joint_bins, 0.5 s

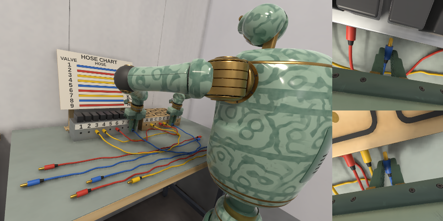R joints 89 22 -104 73 -122 79 -147, 581 -136 47, 17 -1 -99, -1 -100 1, 15. L joints 88 27 -103 74 102 -79 74, 583 172 46, 16 0 -99, 0 -100 0, 15. Torso joints 363. Base. Camera -158 632 378, 71 -67 -23, -65 -74 15

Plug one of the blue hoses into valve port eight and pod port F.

127 126 128 124 129 128 126 0 127 126 129 124 130 127 124 1 128 128 128 128
